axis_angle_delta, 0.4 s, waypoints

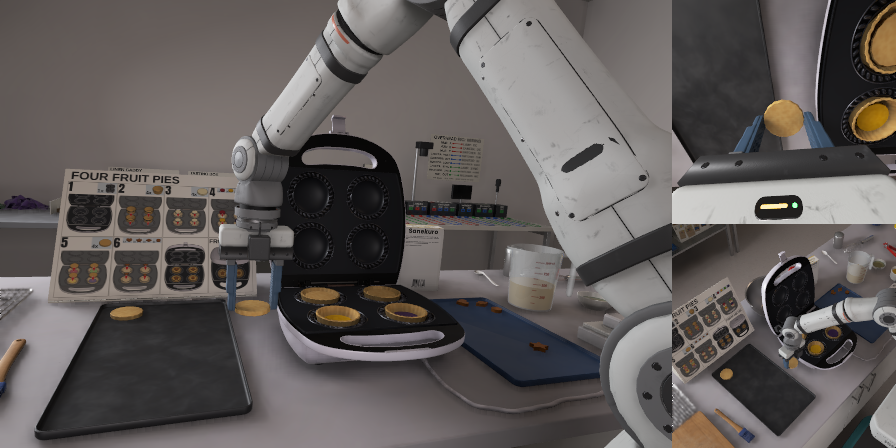R 561 220 94, 0 1 -100, -7 -100 -1, 55. Base. Camera -102 352 327, 92 -37 -15, -36 -93 7

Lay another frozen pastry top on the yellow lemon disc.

position: -2.2 -10.3 2.1; rotation: -0.39 -0.75 -0.54 0.9; gripper: 5.2
base: 0.0 0.0 0.0
